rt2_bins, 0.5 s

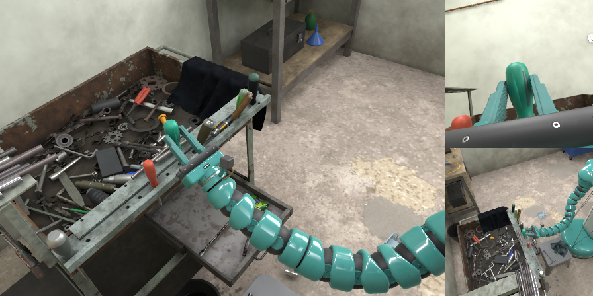R 802 48 563, 84 -6 54, -7 -100 0, 34. Camera 261 434 1136, 51 -51 -69, -76 -65 -8

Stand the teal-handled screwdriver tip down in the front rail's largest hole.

0 128 129 88 128 128 128 190
